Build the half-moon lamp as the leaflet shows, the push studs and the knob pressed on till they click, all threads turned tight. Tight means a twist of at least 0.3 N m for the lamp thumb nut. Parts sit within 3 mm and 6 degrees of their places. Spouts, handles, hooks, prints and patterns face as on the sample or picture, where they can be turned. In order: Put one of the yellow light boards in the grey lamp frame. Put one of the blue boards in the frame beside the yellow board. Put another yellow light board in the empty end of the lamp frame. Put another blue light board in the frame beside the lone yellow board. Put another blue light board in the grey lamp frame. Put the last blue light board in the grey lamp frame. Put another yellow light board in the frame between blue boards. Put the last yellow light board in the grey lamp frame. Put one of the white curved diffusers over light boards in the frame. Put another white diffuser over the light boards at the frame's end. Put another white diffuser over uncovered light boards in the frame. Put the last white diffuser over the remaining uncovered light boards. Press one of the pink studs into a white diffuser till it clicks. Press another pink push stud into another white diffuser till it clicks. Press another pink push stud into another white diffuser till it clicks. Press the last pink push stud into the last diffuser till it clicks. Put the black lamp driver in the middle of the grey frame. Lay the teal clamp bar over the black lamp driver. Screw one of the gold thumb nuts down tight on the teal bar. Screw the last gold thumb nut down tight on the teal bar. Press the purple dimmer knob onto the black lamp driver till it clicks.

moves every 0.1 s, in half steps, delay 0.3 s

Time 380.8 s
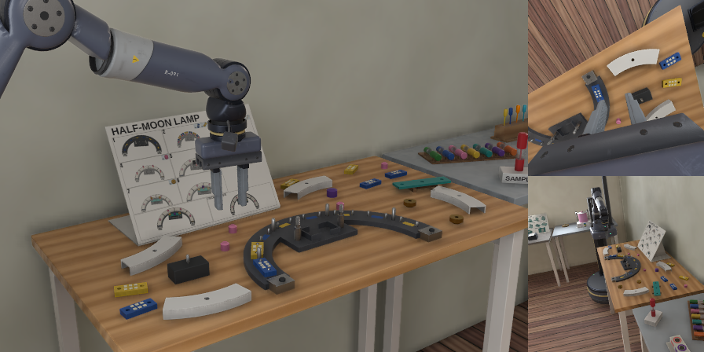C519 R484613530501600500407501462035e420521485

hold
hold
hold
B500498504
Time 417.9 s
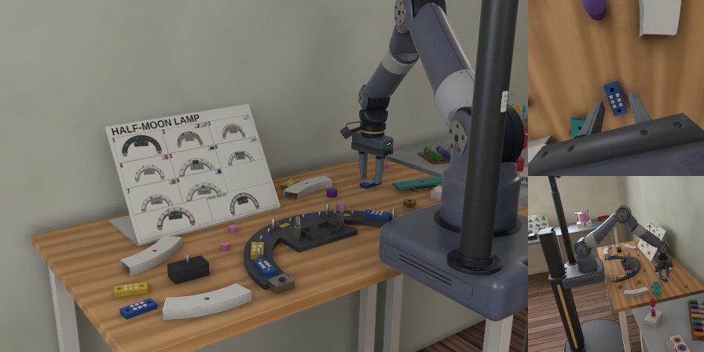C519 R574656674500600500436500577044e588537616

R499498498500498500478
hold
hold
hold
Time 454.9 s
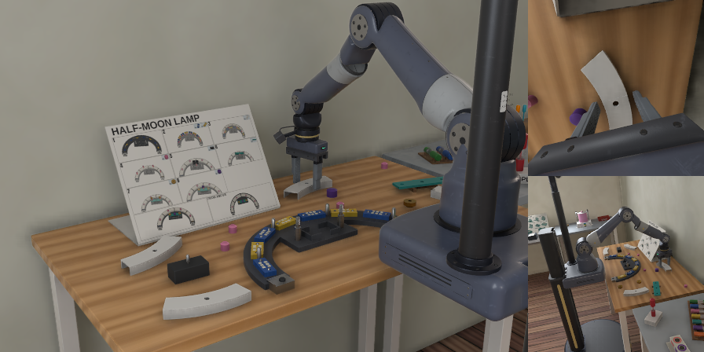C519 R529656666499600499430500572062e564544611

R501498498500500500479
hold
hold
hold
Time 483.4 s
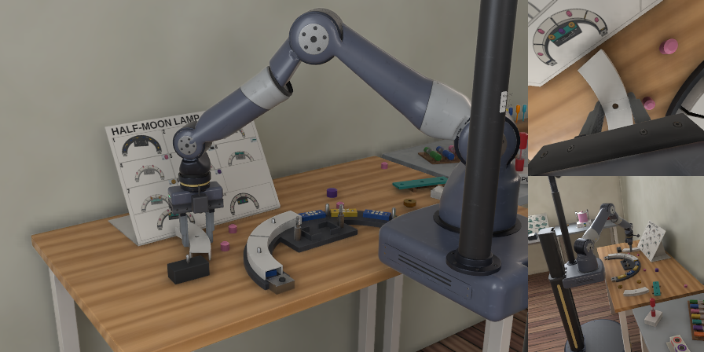C519 R464652574499600500593501536043e530539560

R569456531500464500500
R577470537500462500500
R579484539499462498500
R581492538499464498500
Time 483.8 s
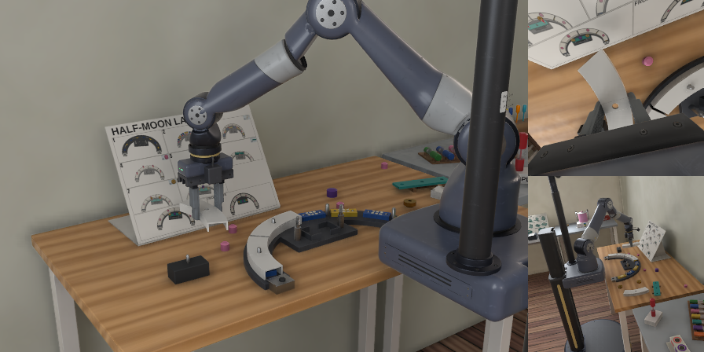C519 R473637579499600500581501558043e540526561

R583498537500464500500
R583498537502462499500
R583498539502462499500
R583498539500462500500
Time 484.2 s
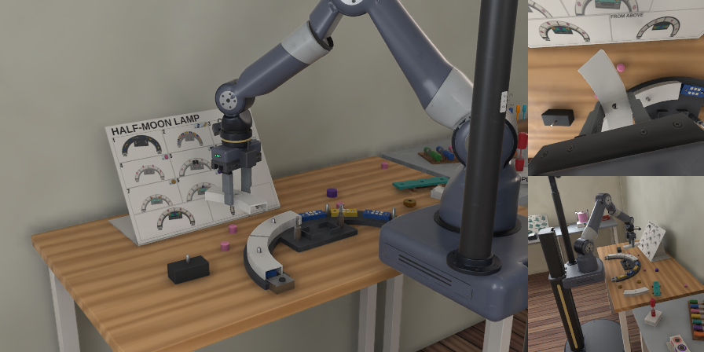C519 R490634587499600499562501579043e550518565

R583498539499462498500
R583498537499462498500
R583500537500462500500
R583502539500462500500
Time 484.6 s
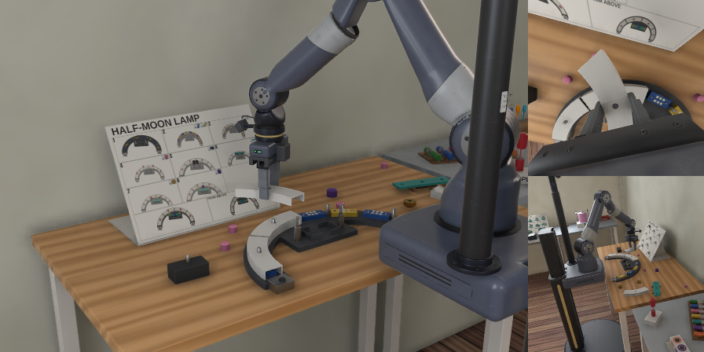C519 R508635596499600499537501593043e559513569

R583508539502464499500
R577518537502464499500
R566536530499464498500
R552550523499468498500
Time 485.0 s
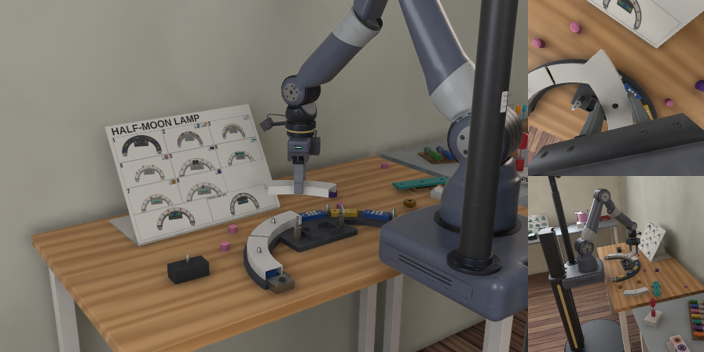C519 R525635605499600499509501600043e568510574

R528548513502478499500
R511540503
R502520499500498500500
hold
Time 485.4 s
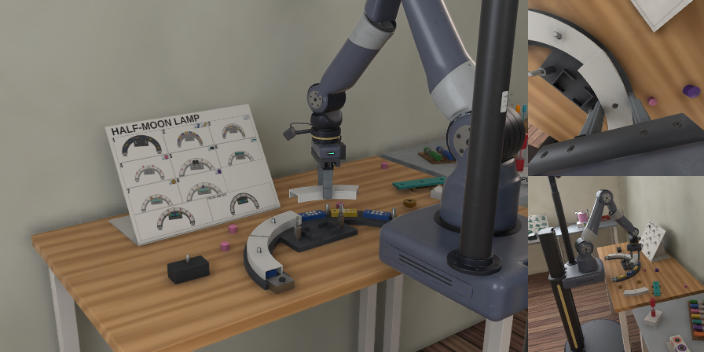C519 R538644611500600499484501599043e568514581

hold
R501500498
hold
hold
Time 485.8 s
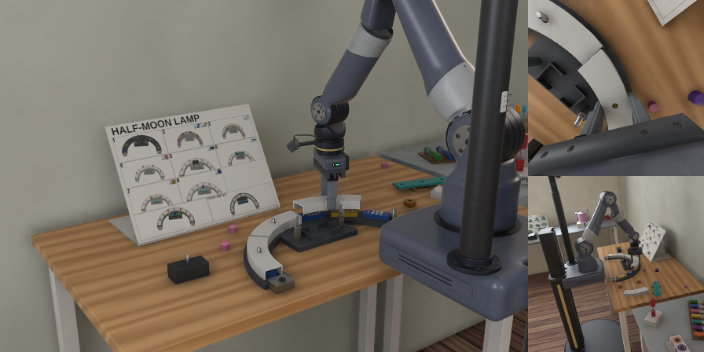C519 R539648611500600499482501598043e567515583

R501500504501500502500
R500504506
R499506504
R501508502
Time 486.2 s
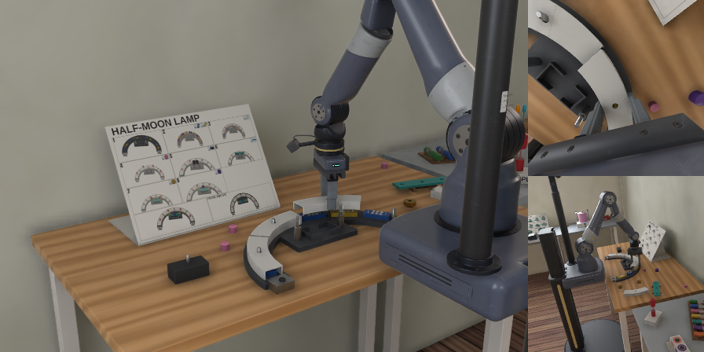C519 R539648611500600499482501598043e567515583

R502508499
R502508499
R502508499
R502510499
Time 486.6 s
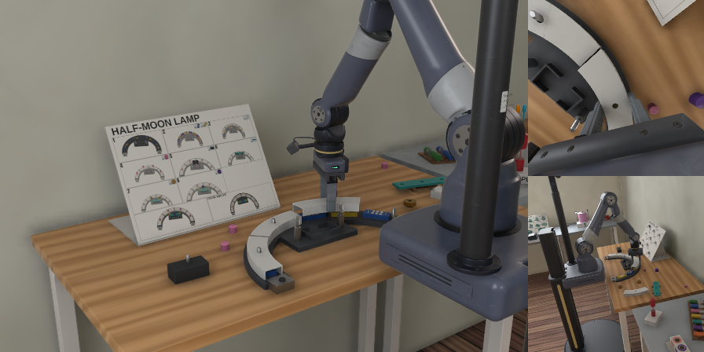C519 R538650612499600499482501598043e566517584

R502508499
R502508499
R502508499
R502508499
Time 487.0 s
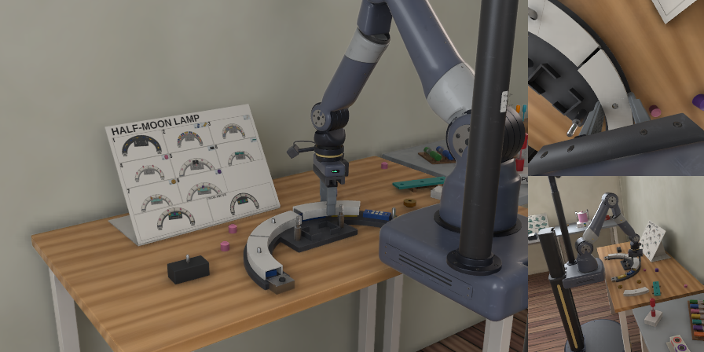C519 R538653612499600499482501598043e565518586

hold
hold
hold
hold
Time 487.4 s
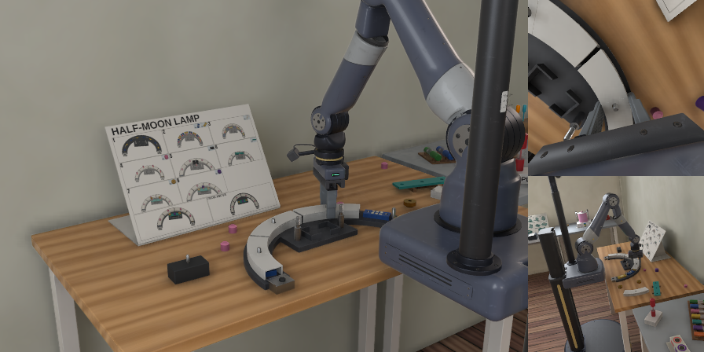C519 R538654612499600499482501598043e564519587

R500500500501498502510
hold
R502500499500500500500
hold
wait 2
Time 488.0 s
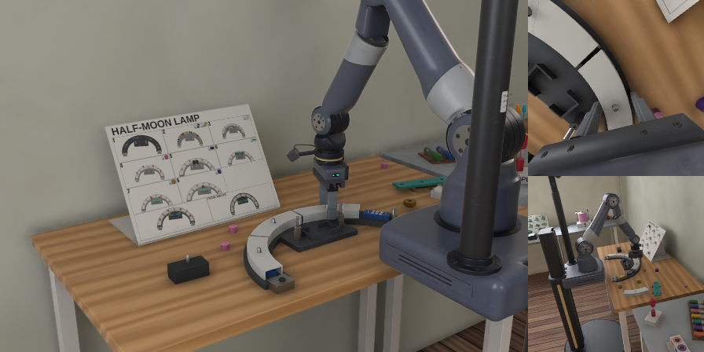C519 R538654612499600499481500598053e564519587

R502482499
R506464500500504500509
R524450504500514500500
R547446512500524500500
R569456518500532500500
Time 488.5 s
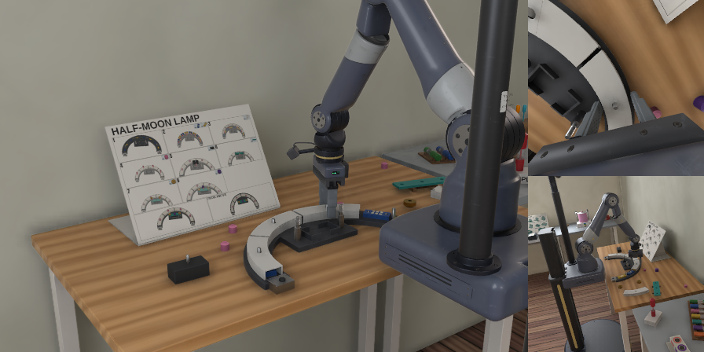C519 R539651612499600499482500598058e566517585

R585476522500536500500
R592490525500536500500
R594496524500536500500
R594498526500538500500
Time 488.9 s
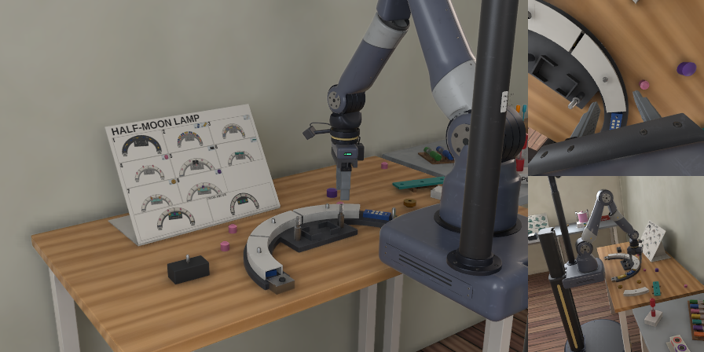C519 R552642616499600500505500600062e578510582

R594498524499538498500
R594498524501538498500
R592500525502536499500
R594500526500536500500
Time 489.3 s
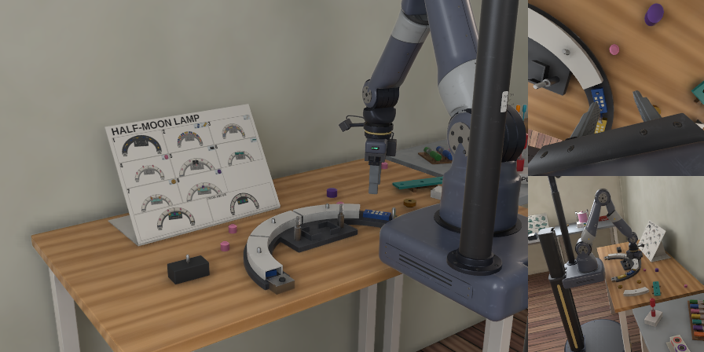C519 R573641622498600500533501594062e589508585

R594500526499536498500
R592500525499538498500
R590500525499536498500
R592502527501536498500
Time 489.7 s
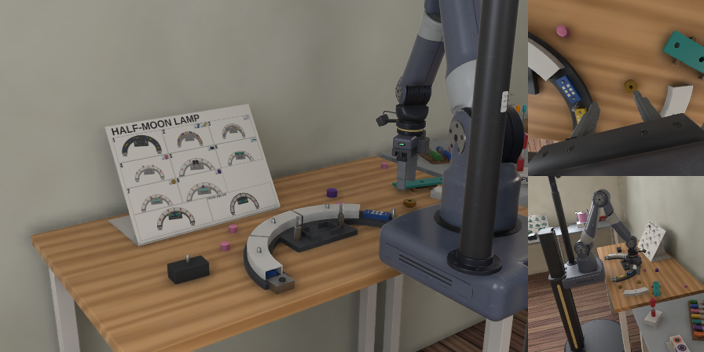C519 R593641628498600500558501582062e600509587

R594506524501538498500
R587512524500534500500
R576520521500532500500
R551526513499524498500
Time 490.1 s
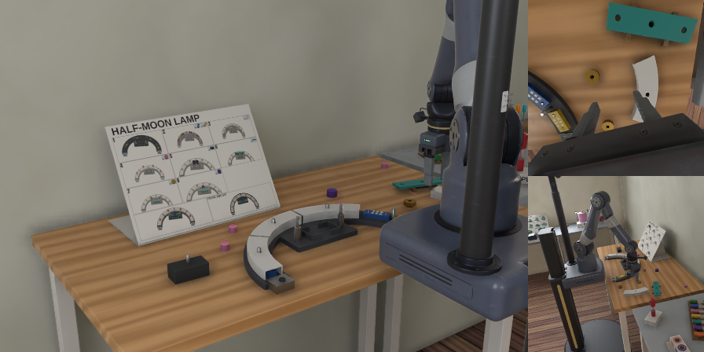C519 R614642634499600501579500562062e610510591

R529526507501516498500
R511516503
hold
R500500500500500500500
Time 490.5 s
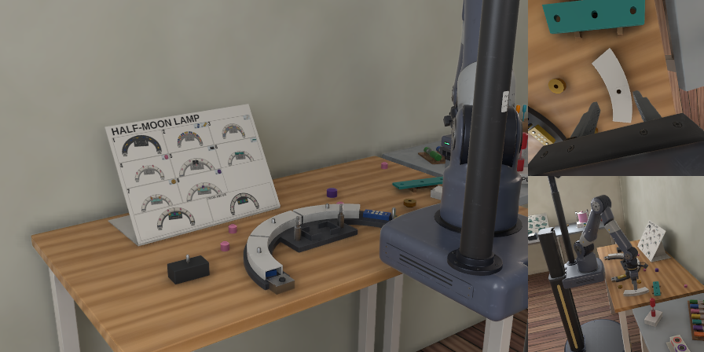C519 R626647637499600501589500546062e617515596

hold
hold
R499504502
R498514507500498500500
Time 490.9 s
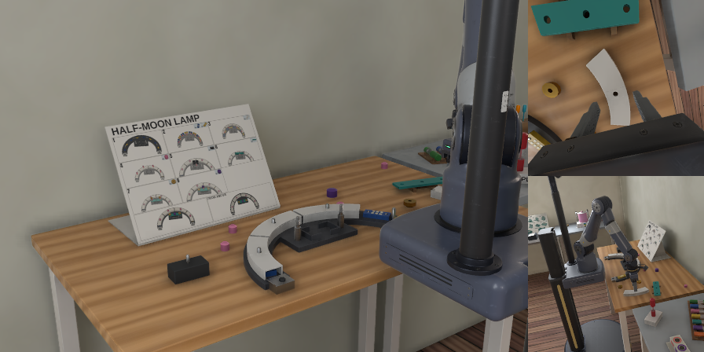C519 R626648637499600501589500545062e618516597

R497530505498498501500
R499542502498498501500
R500536500
R499524498
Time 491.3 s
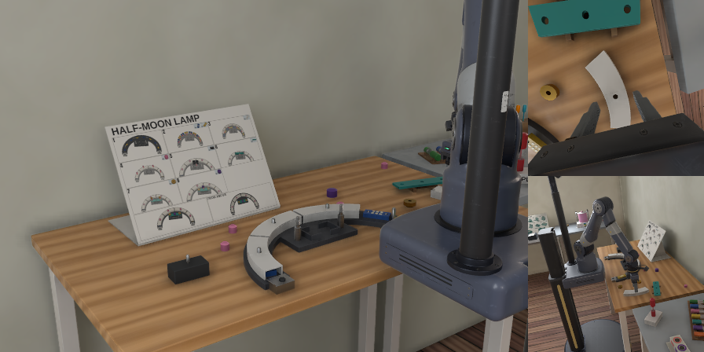C519 R626651638499600500589501546062e618518600

R499512498
hold
hold
R502498499500500500478
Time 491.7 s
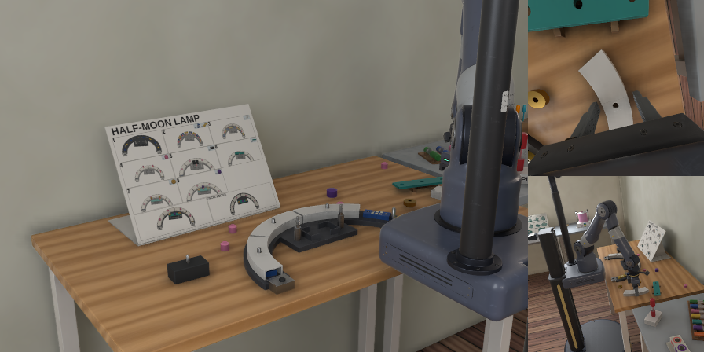C519 R626657638499600500588501547062e619522604

hold
hold
hold
hold
hold
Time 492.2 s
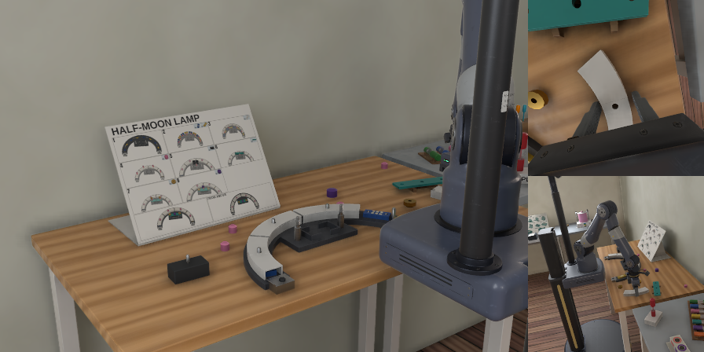C519 R626657639499600500588501547049e619522604

R499500498500500500496
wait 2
R499482498
R498464499500498500500
R487440491500492500500
R472424481500484500500
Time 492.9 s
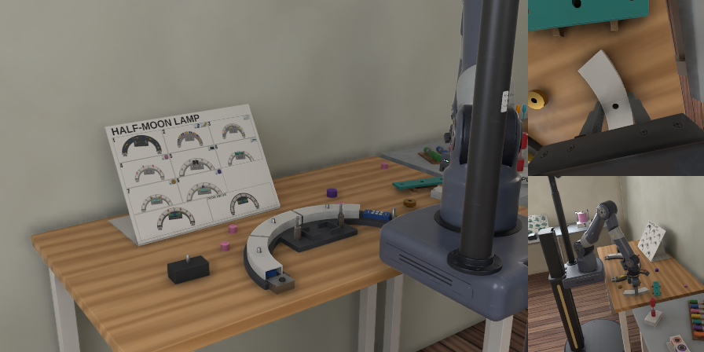C519 R626656638499600500588501547043e619521603

R449432464500480500500
R428452449500480500500
R416472442500480500500
R411486439500478500500
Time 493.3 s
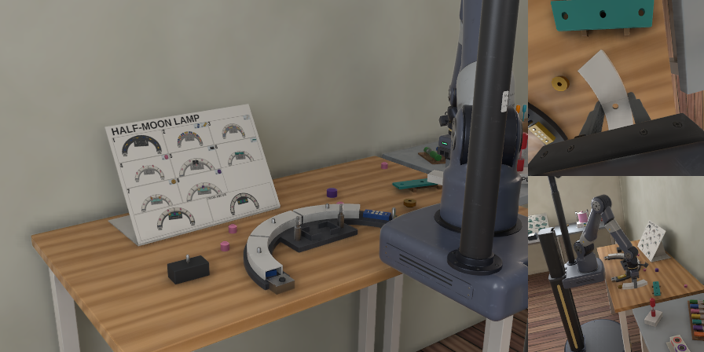C519 R619642634499600500583501556043e613511591

R409496440498478501500
R411500439499478502500
R411504439501478502500
R413510439501480502500
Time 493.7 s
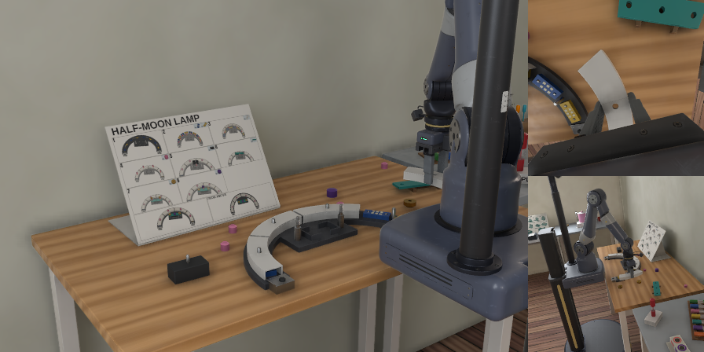C519 R600638621500600500573500568043e603505581

R421524447499480502500
R432536454499482502500
R462540475501490502500
R487538491500496500500
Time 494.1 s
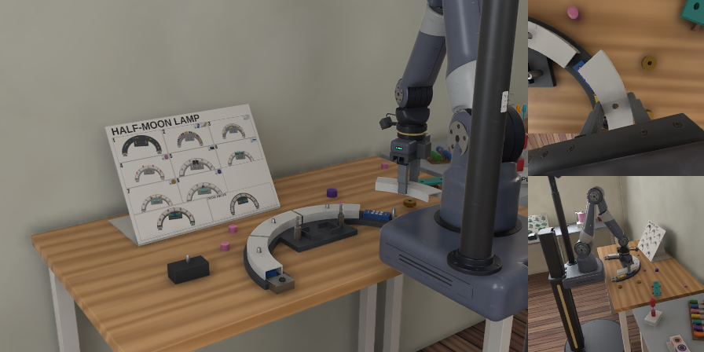C519 R582641608500600500561500579043e593504578

R499522498
hold
R502500499
hold
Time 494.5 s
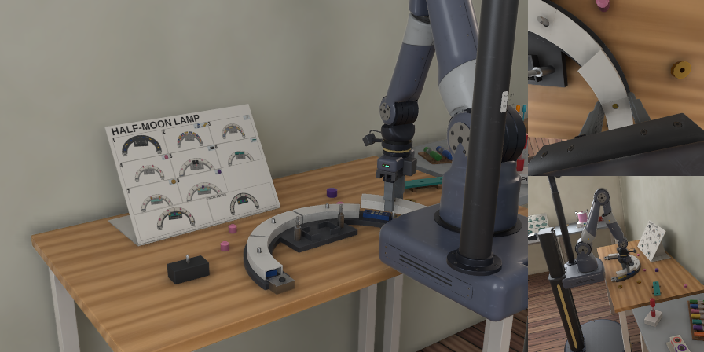C519 R576648604500600500557500582043e586508584

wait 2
R500500500
hold
R501500502
hold
R500500500
hold
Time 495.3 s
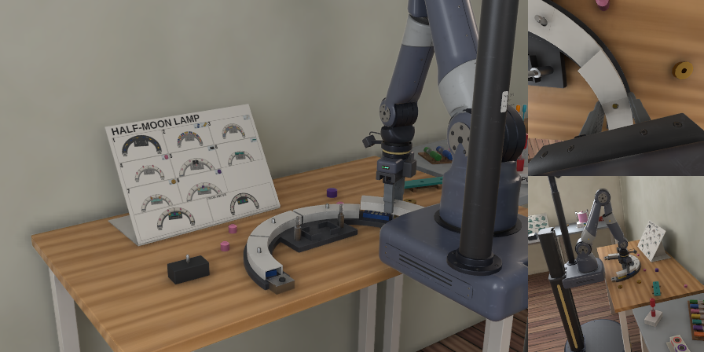C519 R576648604500600500557500582043e586509584

R501500498501500502500
R505504496
R505506496
R503508497
R501508498
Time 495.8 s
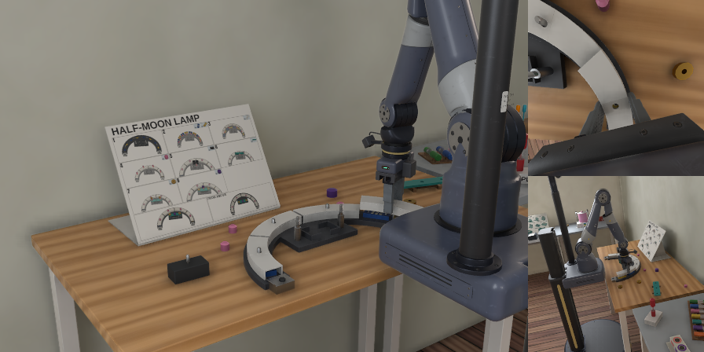C519 R576649604499600500557501582043e586509585

R500508500
R500508500
R500508500
R500508500
